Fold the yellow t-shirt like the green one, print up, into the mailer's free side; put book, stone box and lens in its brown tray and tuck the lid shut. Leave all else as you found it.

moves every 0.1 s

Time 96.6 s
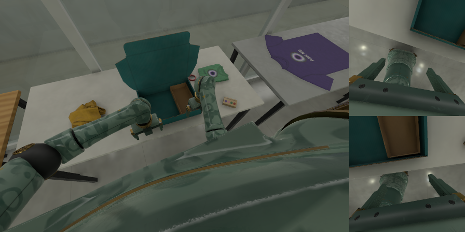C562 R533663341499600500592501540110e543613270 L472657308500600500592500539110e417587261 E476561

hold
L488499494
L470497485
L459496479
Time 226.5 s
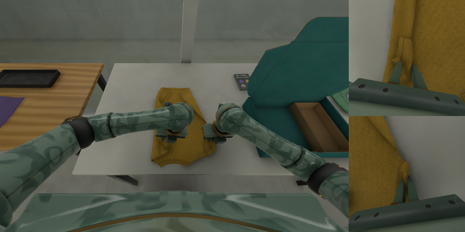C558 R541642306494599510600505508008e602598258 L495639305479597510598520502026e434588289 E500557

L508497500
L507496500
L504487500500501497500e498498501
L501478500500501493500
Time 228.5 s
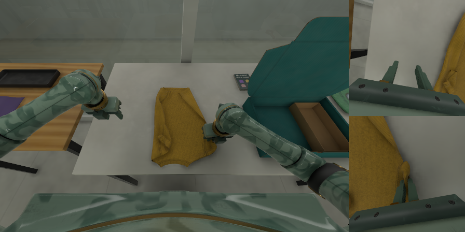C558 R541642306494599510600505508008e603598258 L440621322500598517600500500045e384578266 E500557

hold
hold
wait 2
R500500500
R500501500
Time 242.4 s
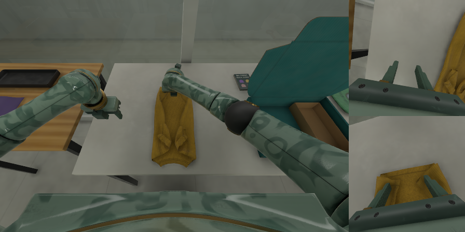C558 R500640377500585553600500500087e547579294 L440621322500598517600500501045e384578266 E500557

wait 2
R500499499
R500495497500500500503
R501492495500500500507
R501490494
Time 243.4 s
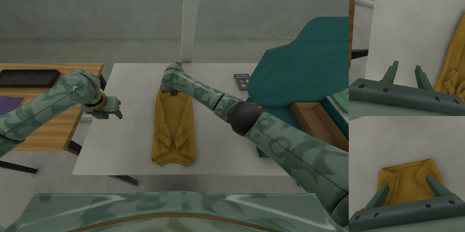C558 R501636370500589546600500500096e552580294 L440621322500598517600500501045e384578266 E500557

R501504479487500500500
R501502487492500500500
hold
hold
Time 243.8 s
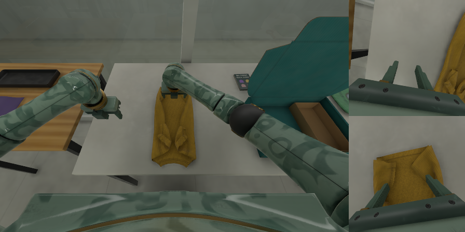C558 R501638365500594534600500499096e552581293 L440621322500598517600500501045e384578266 E500557

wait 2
R500499499
R500500499
R500503500
R500504500
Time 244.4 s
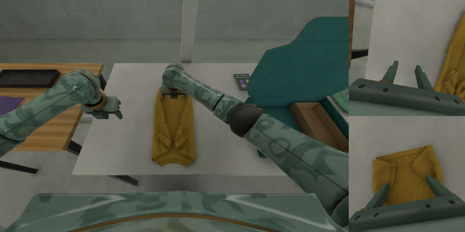C558 R501638365500594534600500499096e551581293 L440621322500598517600500501045e384578266 E500557

R500504499
R500504499
R500504499
R500504499
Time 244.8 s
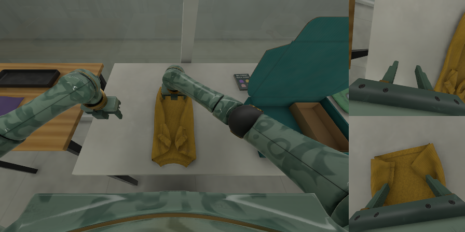C558 R501640364500594535600500499096e551581293 L440621322500598517600500501045e384578266 E500557

R500504499
R500504499
R500504500
R500503500
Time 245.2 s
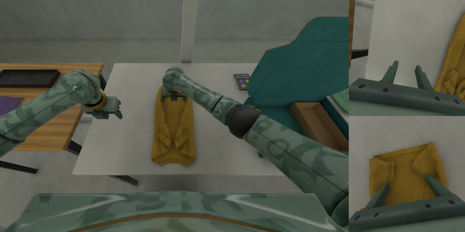C558 R501642365500594535600500499096e550582293 L440621322500598517600500501045e384578266 E500557

R500499499
hold
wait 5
R500500500
hold
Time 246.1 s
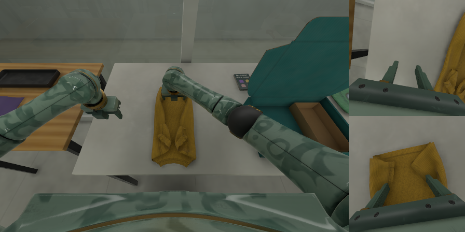C558 R501641364500594535600500499096e550582293 L440621322500598517600500501045e384578266 E500557

hold
R500501500500500500494
hold
hold
R501500500
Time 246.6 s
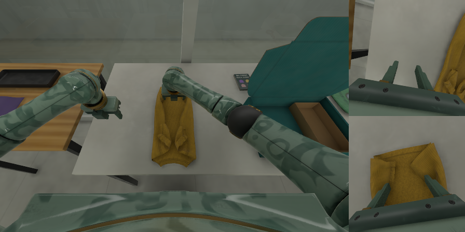C558 R501642365500594535600500499090e550582293 L440621322500598517600500501045e384578266 E500557

R501500500500500500492
R501501501
hold
hold
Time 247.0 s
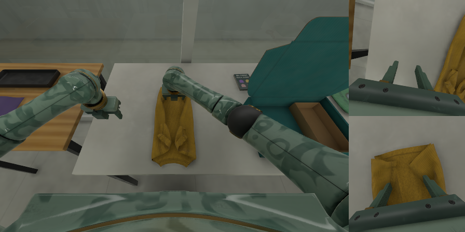C558 R501642365500594535600500500083e550582293 L440621322500598517600500501045e384578266 E500557

R500500500500500500492
hold
R500501500
hold
R501500500500500500492
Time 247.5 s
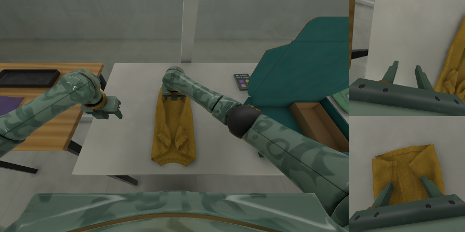C558 R501642365500594535600500500075e550581293 L440621322500598517600500501045e384578266 E500557

hold
R501501501
hold
R500500500500500500493
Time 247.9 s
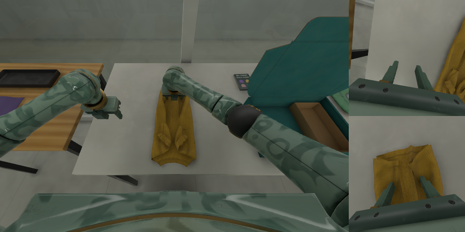C558 R501642365500594534600501500067e550581293 L440621322500598517600500501045e384578266 E500557

hold
hold
hold
R500500501500500500492
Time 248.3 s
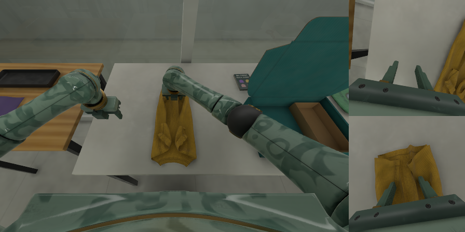C558 R501642365500594534600501500052e550581293 L440621322500598517600500501045e384578266 E500557

hold
hold
hold
R500501500500500500493
R500501501
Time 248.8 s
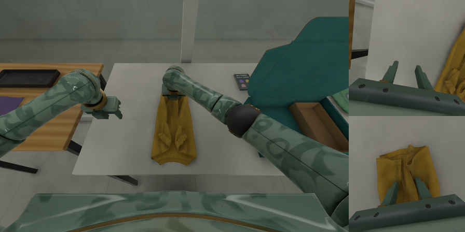C558 R501642365500594534600501500045e549581293 L440621322500598517600500501045e384578266 E500557

hold
R501500500
hold
hold
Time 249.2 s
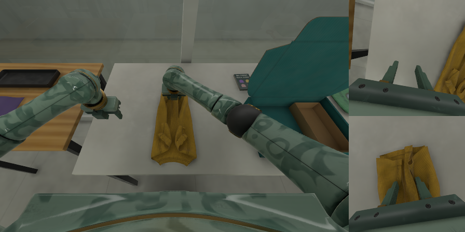C558 R501641365500594534600501500045e550581293 L440621322500598517600500501045e384578266 E500557

hold
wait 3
R500500500500500500507
hold
R500501500500500500508
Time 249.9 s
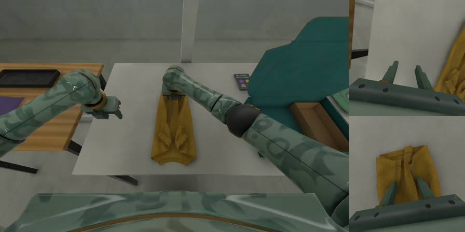C558 R501642365500594534600501500060e549581293 L440621322500598517600500501045e384578266 E500557

hold
R500500500500500500507
hold
R500500500500500500507
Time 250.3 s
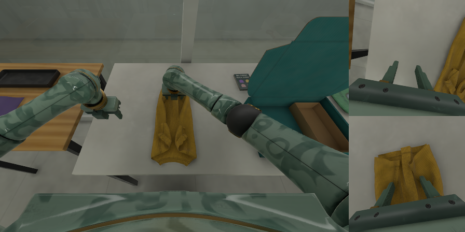C558 R501642366500594534600501500067e549581293 L440621322500598517600500501045e384578266 E500557

hold
R500501500500500500508
hold
R500500499500500500507
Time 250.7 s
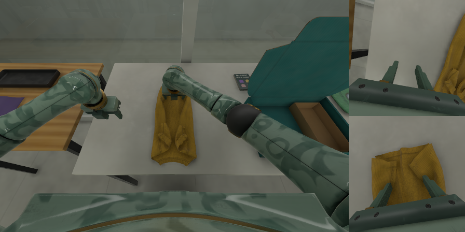C558 R501642366500594534600500500089e549581293 L440621322500598517600500501045e384578266 E500557

hold
R500501500500500500507
hold
R501501500500500500508
